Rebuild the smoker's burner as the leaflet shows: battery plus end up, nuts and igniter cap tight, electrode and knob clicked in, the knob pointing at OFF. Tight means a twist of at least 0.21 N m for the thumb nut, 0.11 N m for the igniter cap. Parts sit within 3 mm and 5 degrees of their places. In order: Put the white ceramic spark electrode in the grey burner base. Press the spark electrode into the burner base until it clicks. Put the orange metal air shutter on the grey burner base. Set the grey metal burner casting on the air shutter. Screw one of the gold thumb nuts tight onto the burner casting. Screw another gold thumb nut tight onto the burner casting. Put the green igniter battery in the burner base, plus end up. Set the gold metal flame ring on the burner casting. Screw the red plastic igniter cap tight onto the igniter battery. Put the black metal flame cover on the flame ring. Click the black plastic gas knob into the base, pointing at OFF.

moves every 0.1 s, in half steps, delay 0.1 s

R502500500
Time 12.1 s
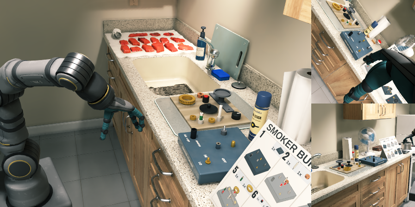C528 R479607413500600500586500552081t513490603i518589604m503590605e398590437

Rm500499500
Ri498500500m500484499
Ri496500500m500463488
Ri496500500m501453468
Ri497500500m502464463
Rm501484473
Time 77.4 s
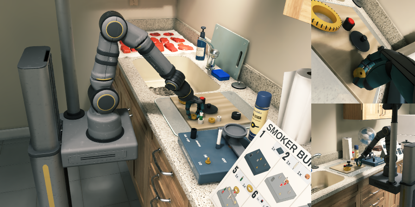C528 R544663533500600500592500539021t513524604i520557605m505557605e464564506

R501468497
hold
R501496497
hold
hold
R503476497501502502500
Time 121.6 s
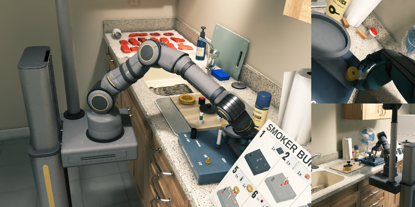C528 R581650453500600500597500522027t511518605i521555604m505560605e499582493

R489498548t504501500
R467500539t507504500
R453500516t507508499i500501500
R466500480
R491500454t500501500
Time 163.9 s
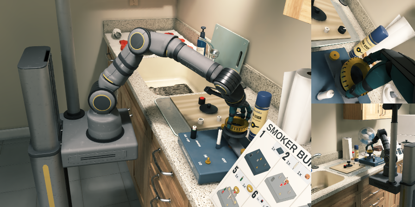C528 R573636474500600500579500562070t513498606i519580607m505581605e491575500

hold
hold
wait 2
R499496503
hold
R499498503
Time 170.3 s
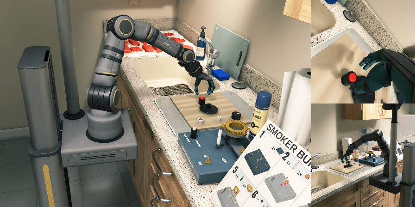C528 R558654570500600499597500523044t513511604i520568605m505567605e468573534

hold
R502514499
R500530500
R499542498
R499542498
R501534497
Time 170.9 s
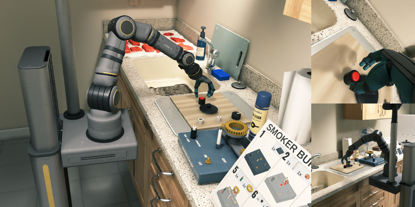C528 R558658570500600499597500523044t513511604i520568605m505567605e469574536

R501522497
hold
hold
R502500499
Rt500503500i500497500m500498500
Rt500505500i500495500m500495500
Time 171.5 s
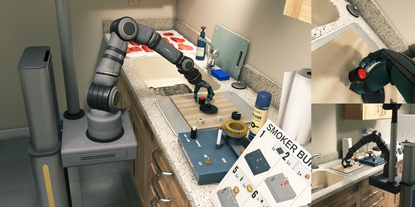C528 R558663570500600499597500523044t513511604i520568605m505567605e471575537

Rt500505500
R499500498t500505500i500495500m500496500
Rt500504500i500496500m500496500
Rt500504500i500496500m500496500
Rt500504500i500496500m500496500
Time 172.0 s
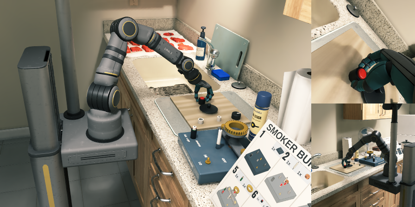C528 R558663570500600499597500523032t513517604i520561605m505562605e471575537

Rt500504500i500496500m500496500
Rt499500500i500501500m500501500
Rt500504499i500499500m500499500
Rt501509498i500497499m500497499
Rt501511498i499495499m500495499
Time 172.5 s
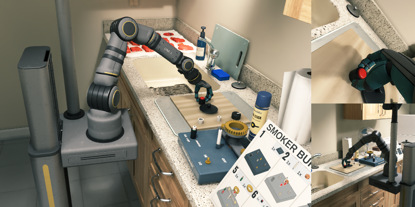C528 R558663570500600499597500523028t513519604i520559605m505559605e471575537

R501498497m500495498
R501490497t501510498i499494499m500494498
R501480497
R502468499
R502462499
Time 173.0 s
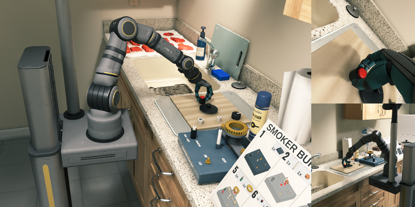C528 R558661569500600499597500523026t513520604i520559605m505558605e470575537

R500470500
hold
hold
hold
R497488480
R492476458
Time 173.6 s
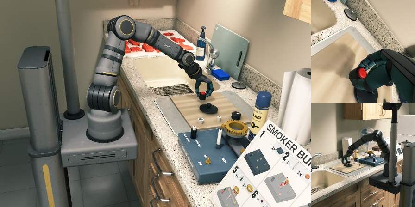C528 R558656570500600499597500523026t513520604i520559605m505558605e469573535

R485460429
R480452410
R477446394
R476448390
R475456388501500502500
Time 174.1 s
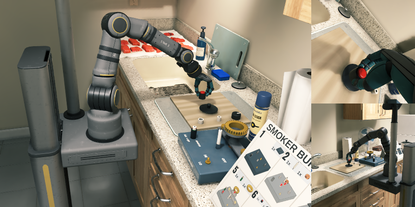C528 R555648555501600500597499523026t513520604i520559605m505558605e464566521

R474466386
R476470384
R475472382
R474478380
R474486378
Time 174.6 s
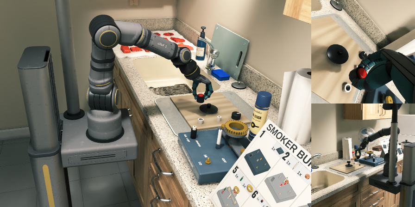C528 R549640530500600501597500523026t513520604i520559605m505558605e459565487

R473492376e443542407
R474496378e443546418
R475500388e445546432
R480504401e451542449
R482506415e459536461
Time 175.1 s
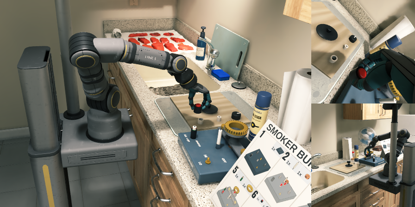C528 R542638504500600501597499523026t513520604i520559605m505558605e446574467

R486508427e466532469
R488510439e473526477
R489512449e477522482
R493508466e486514490
Re494506496
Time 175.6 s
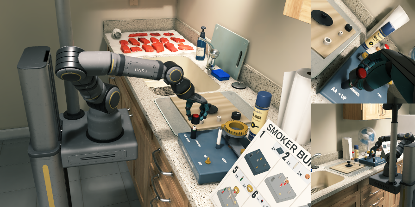C528 R539640488500600500597500523026t513520604i520559605m505558605e439581460

hold
R502500499
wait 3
R503500501
R503500503
hold
hold
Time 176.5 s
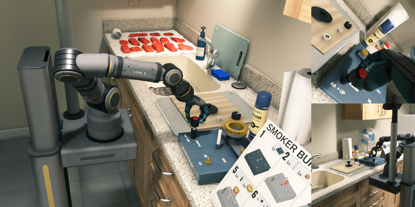C528 R538641486500600500597500523026t513520604i520559605m505558605e438582460

hold
R502504499
R502508499
R502512499
R501514502
R501518502
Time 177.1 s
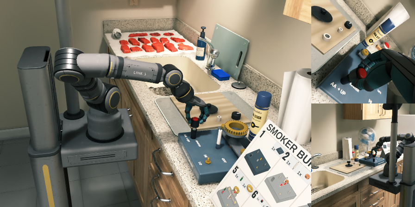C528 R538642486500600500597500523026t513520604i520559605m505558605e438582460

R501522502
R502524499
R502520499
hold
hold
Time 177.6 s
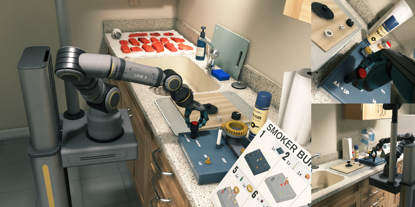C528 R538646486500600500597500523026t513520604i520559605m505558605e439581460

hold
Rt500505499i500497499m500498499
Rt500499500i500499500m500499500
Ri500501500m500501500
Rt500499500i500502500m500502500
Rt500498500i500503500m500503500
Ri500502500m500502500
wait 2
R508500510
R520498529
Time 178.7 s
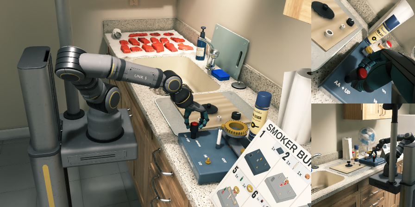C528 R538647487500600500597500523032t513517604i520562605m505562605e439581461

R508498537
R475498527e477500508
R458498501t500503500e454518494
R473498471e463524485
R498500450e483524480
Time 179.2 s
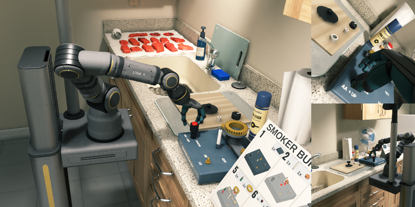C528 R535646491500600500597500523034t513516605i520562605m506563605e438580462

R508502436e492526477
R519502445m499492499e510516480
R541502471m499491499e541496490
R546502506i499491500m500497500e554480503
R529502530i499496500m500501500e536478513
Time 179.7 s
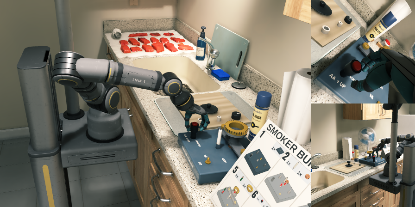C528 R539647482500600501597500523033t513517605i520563605m505561605e438584458

R505500545i500499500m500502500e513478519
R496500552i500501500e508478523
R484500547t505504500e492484520
R461500534t507509500e462500513
R455500505t505510499e447516499
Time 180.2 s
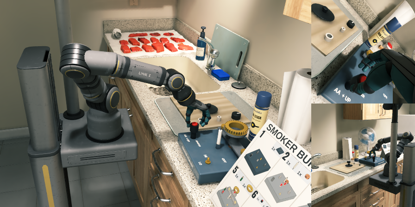C528 R540647491500600500597500523037t511512605i520562606m505562605e443579462

R472500474t502504500e462522487
R498500450t499500500e482524479
R508502436e492524475
R519502445t499498500m499492499e510516480
R541502471m499492499e541496490
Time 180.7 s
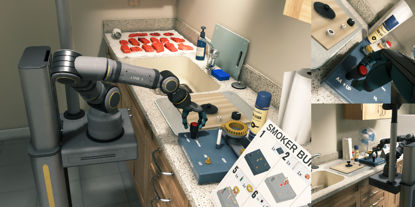C528 R536647484500600500597500523037t513518605i521569606m506566606e436583459

R546502506i499491499m500497500e554482503
R529502530i499496499m500501500e536478513
R505500545i500499500e513478521
R496500552t501501500i500501500m500501500e508478523
R485500549t505504500e494484519
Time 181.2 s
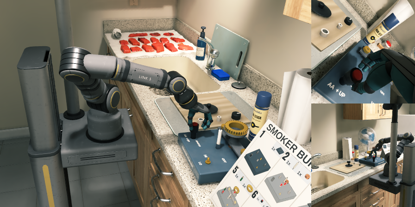C528 R541647486500600500597500523038t508511605i520561605m505562605e443581459

R461500534t506509500e462500513
R455500505t504510499e447514499
R471498472t501503500e460522488
R498500450t499500500e482524479
R508502436t499498500e492526475
